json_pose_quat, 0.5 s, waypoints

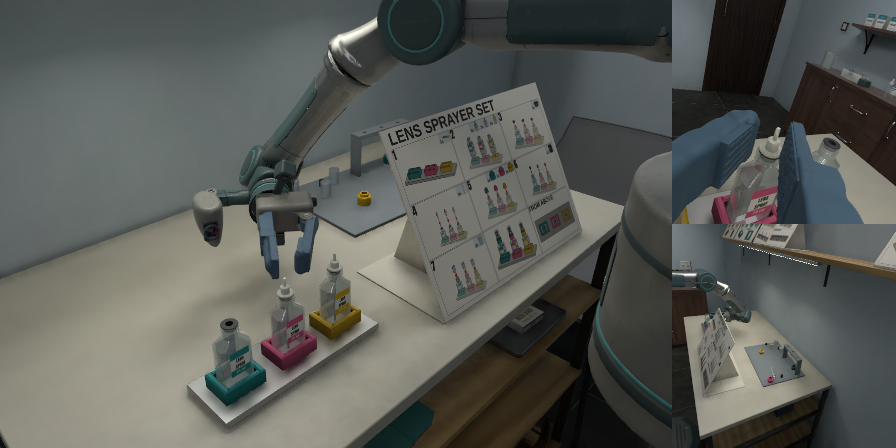R 487 326 137, -80 59 -11, 59 80 3, 21. Base. Camera 2 714 532, 61 -63 -48, -72 -70 -1
{"arm": {"position": [0.487, 0.326, 0.137], "rotation": [0.632, -0.224, -0.709, -0.219], "gripper": 0.021}, "base": [0.000, 0.000, 0.000]}

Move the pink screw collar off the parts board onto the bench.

{"arm": {"position": [0.545, 0.200, 0.132], "rotation": [0.514, -0.184, -0.807, -0.228], "gripper": 0.042}}
